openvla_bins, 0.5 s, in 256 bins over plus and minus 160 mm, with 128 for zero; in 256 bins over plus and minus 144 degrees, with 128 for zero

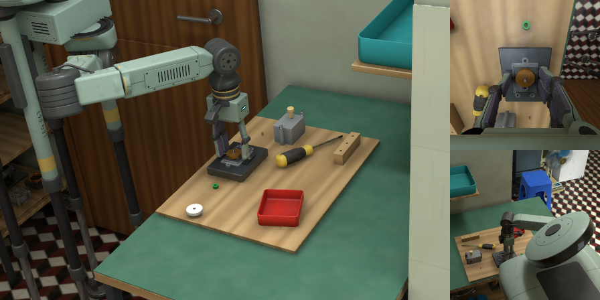R 21 -2 1807, 12 85 52, -84 -19 50, 52. Base. Camera 1008, -11 -85 -52

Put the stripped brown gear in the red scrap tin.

128 128 128 128 128 128 66 128 128 128
